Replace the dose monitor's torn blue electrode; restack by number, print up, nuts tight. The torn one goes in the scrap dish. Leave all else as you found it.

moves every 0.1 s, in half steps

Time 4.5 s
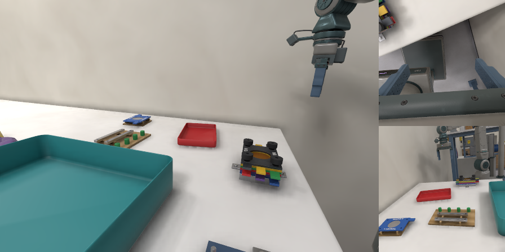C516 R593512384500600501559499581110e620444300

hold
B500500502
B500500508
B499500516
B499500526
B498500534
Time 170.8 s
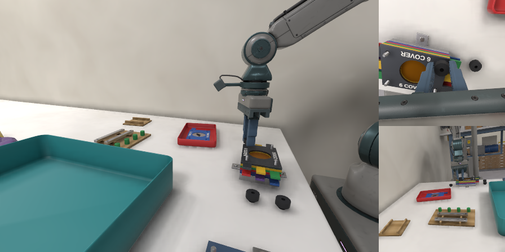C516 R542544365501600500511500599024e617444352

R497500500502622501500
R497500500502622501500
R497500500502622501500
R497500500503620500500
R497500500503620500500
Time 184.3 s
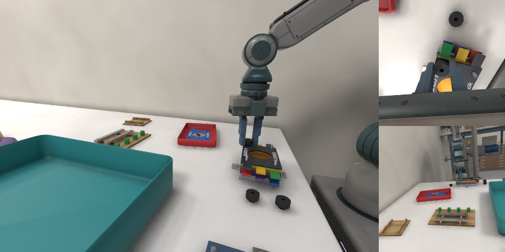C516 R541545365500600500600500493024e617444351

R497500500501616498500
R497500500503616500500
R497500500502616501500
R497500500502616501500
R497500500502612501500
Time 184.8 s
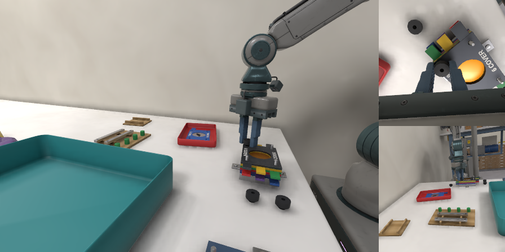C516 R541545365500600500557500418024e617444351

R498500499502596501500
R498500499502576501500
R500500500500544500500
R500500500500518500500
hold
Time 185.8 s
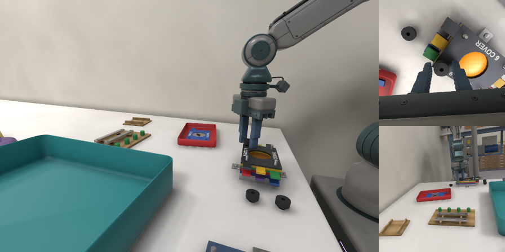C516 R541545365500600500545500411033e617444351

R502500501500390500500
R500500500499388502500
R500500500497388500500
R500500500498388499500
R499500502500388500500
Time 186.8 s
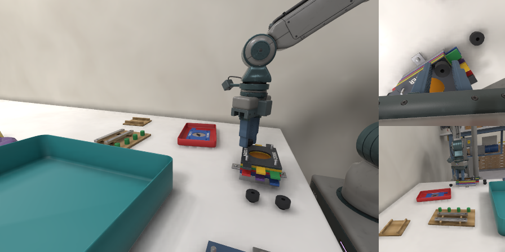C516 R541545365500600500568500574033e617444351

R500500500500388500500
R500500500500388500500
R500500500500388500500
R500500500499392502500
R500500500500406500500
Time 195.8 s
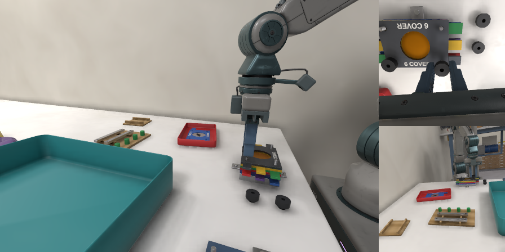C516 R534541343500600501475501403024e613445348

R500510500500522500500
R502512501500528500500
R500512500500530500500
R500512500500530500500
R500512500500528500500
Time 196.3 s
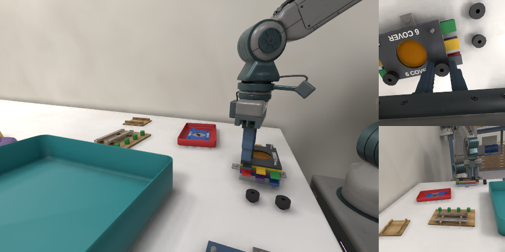C516 R534544343500600500453500412024e612445348

R500500500500500500500
R500500500500490500500
hold
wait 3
R500500500500506500504
R500500500500528500500
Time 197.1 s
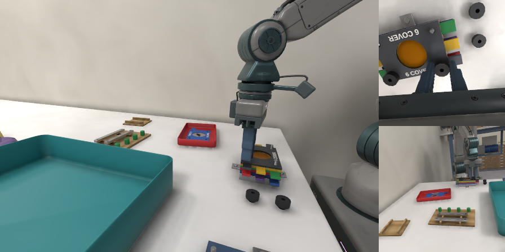C516 R534544343500600501453501412024e612445348

R500500500500556500500
R500500500500586500500
R500500500500606500500
R500500500502618501500
R500500500502620501500
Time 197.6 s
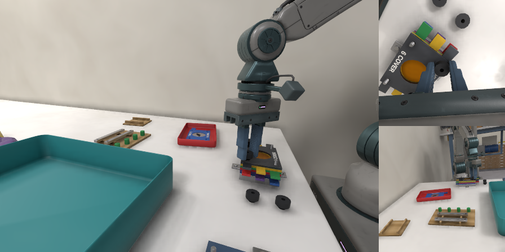C516 R534544343500600500406500466024e612445348

R500500500502620501500
R500500500500620500500
R500500500500622500500
R500500500500622500500
R500500500500620500500
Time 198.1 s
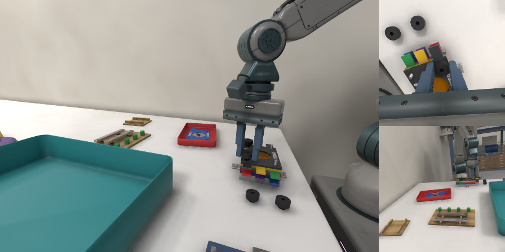C516 R534544343500600500423500564024e612445348

R502500501503620500500
R502500501503620500500
R502500501500622500500
R501500498500622500500
R501500498500620500500
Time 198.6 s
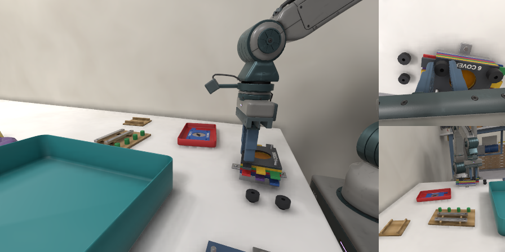C516 R534544343500600500517500599024e612445348

R501500498501620498500
R501500498503620500500
R501500498503620500500
R501500498502620501500
R501500498500622500500
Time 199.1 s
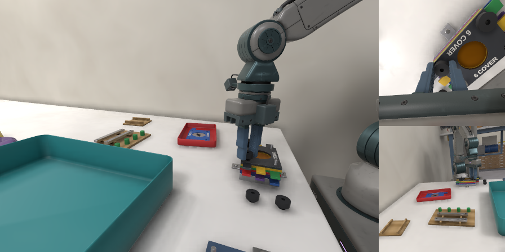C516 R534544344500600500594500535024e612445348

R501500498500622500500
R501500498500620500500
R501500498500620500500
R501500498500620500500
R500500500502618501500
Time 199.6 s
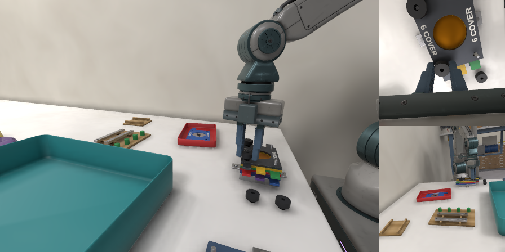C516 R534544344500600500578500437024e612445348

R500500500503602500500
R500500500501580498500
R500500500500546500500
hold
hold
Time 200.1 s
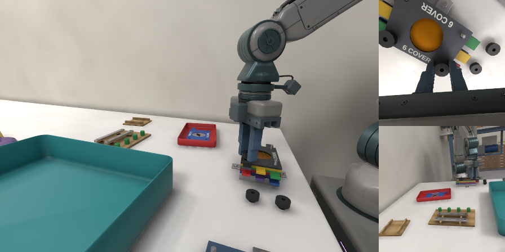C516 R534544344500600500531500405024e612445348

hold
R498500499500474500510
R498500499500446500509
R500500500500416500500
R502500501499398502500
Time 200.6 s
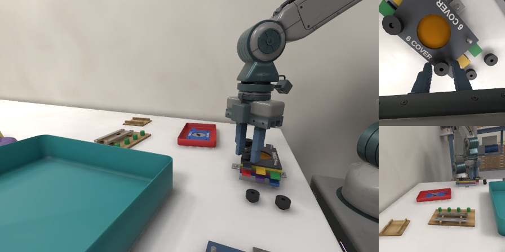C516 R534544343500600501559500420033e612445348

R500500500497388500500
R500500500498386499500
R500500500500386500500
R500500500500386500500
R500500500500386500500
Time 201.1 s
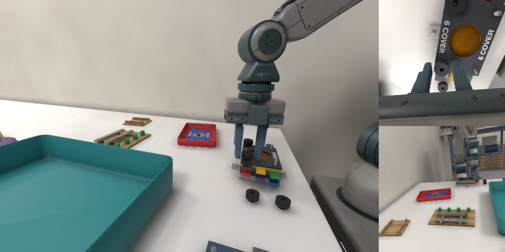C516 R534544343500600500600500504033e612445348

R500500500498384499500
R500500500498384499500
R500500500498386499500
R500500500500386500500
R500500500500386500500
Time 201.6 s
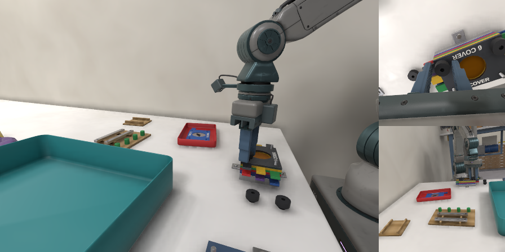C516 R534544343500600500551500586033e612445348

R500500500500384500500
R500500500498384499500
R502500501498386499500
R502500501498386499500
R500500500499386502500
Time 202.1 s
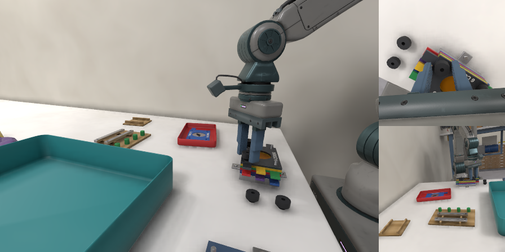C516 R534544343500600500456500590033e612445348

R500500500499386502500
R500500500500386500500
R500500500500384500500
R500500500498384499500
R500498500498386499500
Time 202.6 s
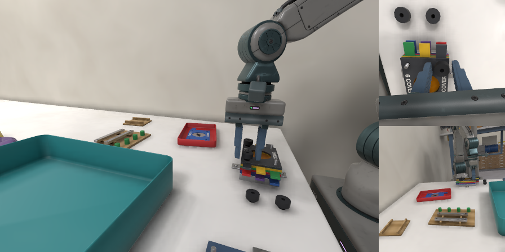C516 R534544343500600500401500512033e612445348

R500500500500386500500
R500500500500386500500
R500500500500386500500
R499500502498388499500
R500500500497402500500
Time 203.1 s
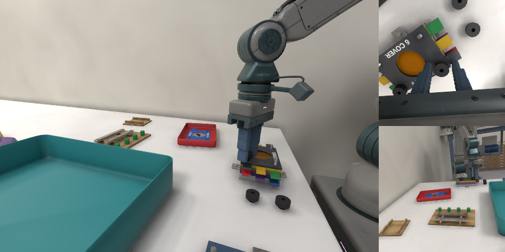C516 R534544343500600501435501424033e612445349

R500500500499428502484
R500500500500482500500
R500500500500536500500
R500500500500580500500
R500500500502602501500
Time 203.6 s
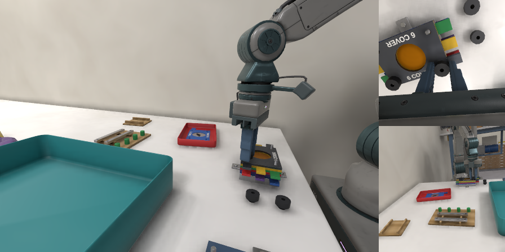C516 R534544343500600500438500422023e612445349

R500500500502612501504
R500500500503614500500
R500500500501616498500
R500500500500616500500
R500500500500616500500
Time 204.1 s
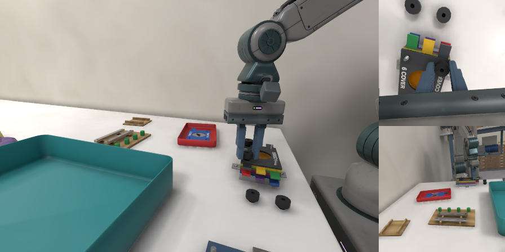C516 R534544343500600500400500509023e612445349

R500500500500614500500
R500500500500614500500
R500500500501614498500
R500500500501616498500
R500500500500616500500
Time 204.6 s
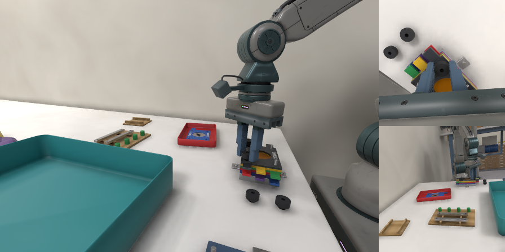C516 R534544343500600500452500588023e612445348

R500500500502614501500
R500500500502614501500
R500500500503614500500
R501500498500616500500
R501500498500616500500
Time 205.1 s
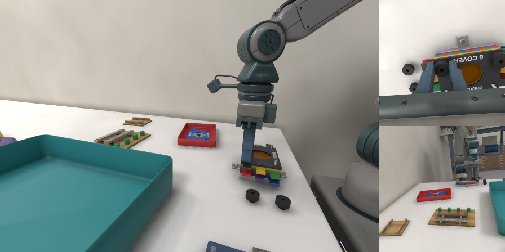C516 R534544344500600500548500588023e612445348

R501500498500614500500
R501500498500614500500
R501500498503614500500
R501500498501616498500
R500500500500616500500
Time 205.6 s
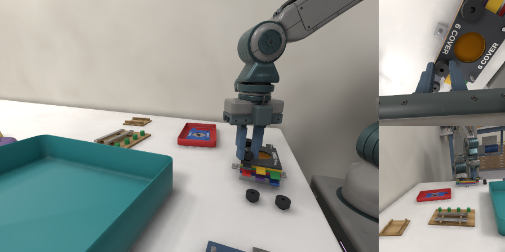C516 R534544344500600500600500508023e612445348

R500500500500616500500
R500500500500614500500
R500500500502614501500
R500500500502612501500
R500500500500596500500
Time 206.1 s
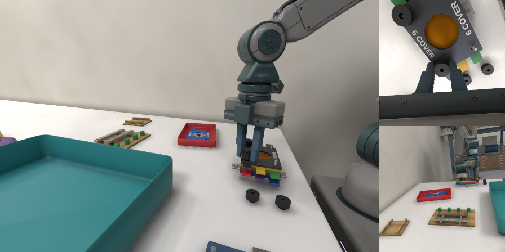C516 R534544344500600500562500421023e612445348

R500500500500574500500
R500500500500544500500
hold
hold
hold
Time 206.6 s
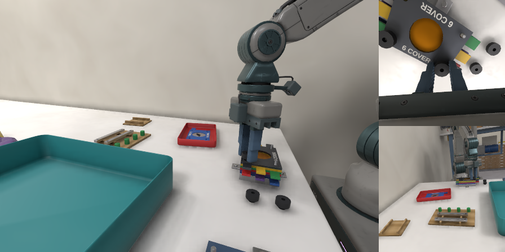C516 R534544343500600500531500405023e612445348

R500500500500474500510
R500500500500446500500
R500500500500416500500
R500500500500398500500
R500500500500388500500
